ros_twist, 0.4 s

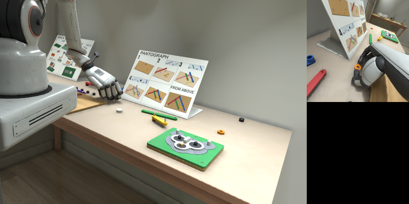R 643 -51 1, 30 -16 -94, -34 -94 5, 16, tips 24 41 154, 24 95 156, 9 62 104, -14 57 92, -30 56 83. Base. Camera -452 -454 369, 94 15 -30, 19 -98 9

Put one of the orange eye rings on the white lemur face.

twist: {linear: {x: 0.000, y: 0.000, z: -0.006}, angular: {x: 0.00, y: 0.00, z: 0.00}}
gripper: {position: 0.014}
thumb: {thumb_x: 0.000, thumb_y: 0.005, thumb_z: -0.002}
index: {index_x: 0.000, index_y: -0.011, index_z: -0.002}
middle: {middle_x: 0.000, middle_y: 0.000, middle_z: -0.012}
ring: {ring_x: 0.000, ring_y: 0.001, ring_z: -0.010}
little: {little_x: 0.001, little_y: 0.002, little_z: -0.008}
cmd_vel: {linear: {x: 0.000, y: 0.000}, angular: {z: 0.000}}
